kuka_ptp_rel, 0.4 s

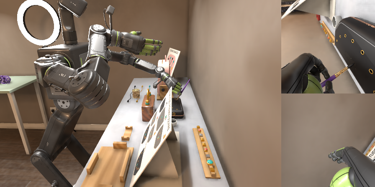R joints 86 38 -51 142 -135 88 -8, 411 -19 509, 45 89 -2, 82 -43 -38, 96, tips 15 -12 123, 21 106 124, 4 106 125, -13 107 122, -28 104 102. L joints 41 71 -61 90 138 -23 -138, 556 353 115, 82 3 -58, -6 100 -3, 0, tips 18 -36 106, 19 -54 108, 7 -45 63, -10 -43 56, -22 -42 51. Torso joints 457. Base. Camera 557 -863 577, -21 91 -35, 98 21 -5

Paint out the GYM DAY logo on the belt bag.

R: PTP_REL {A1 0.02, A2 0.00, A3 0.02, A4 0.06, A5 0.02, A6 0.05, A7 0.04}
L: PTP_REL {A1 3.06, A2 -1.41, A3 -2.96, A4 -0.46, A5 -1.65, A6 1.00, A7 2.08}
